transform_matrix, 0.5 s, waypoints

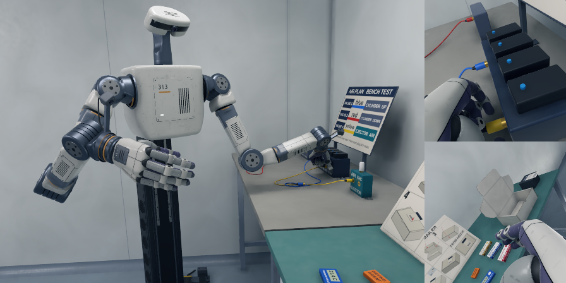R 588 -220 294, 22 93 -31, 97 -24 -3, 96, tips 15 -12 123, 21 106 124, 4 106 125, -13 107 122, -28 104 102. L 277 710 40, 17 33 -93, 88 -47 0, 19, tips 16 -23 107, 17 -69 108, 7 -44 69, -10 -41 60, -22 -40 55. Base. Camera 1140 -497 442, -83 53 -18, 55 83 -4
right matrix: 0.104 0.969 0.223 0.588 0.290 -0.244 0.925 -0.220 0.951 -0.031 -0.307 0.294; gripper: 0.096; thumb: 0.015 -0.012 0.123; index: 0.021 0.106 0.124; middle: 0.004 0.106 0.125; ring: -0.013 0.107 0.122; little: -0.028 0.104 0.102
left matrix: 0.436 0.883 0.174 0.277 0.818 -0.470 0.333 0.710 0.375 -0.003 -0.927 0.040; gripper: 0.019; thumb: 0.016 -0.023 0.107; index: 0.017 -0.069 0.108; middle: 0.007 -0.044 0.069; ring: -0.010 -0.041 0.060; little: -0.022 -0.040 0.055
base: 0.000 0.000 0.000

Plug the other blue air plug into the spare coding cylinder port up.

right matrix: 0.103 0.969 0.223 0.588 0.290 -0.244 0.925 -0.220 0.951 -0.031 -0.307 0.294
left matrix: 0.423 0.883 0.206 0.270 0.789 -0.470 0.397 0.698 0.447 -0.005 -0.895 0.074; gripper: 0.016; thumb: 0.017 -0.025 0.106; middle: 0.007 -0.044 0.074; ring: -0.010 -0.041 0.065; little: -0.022 -0.040 0.058
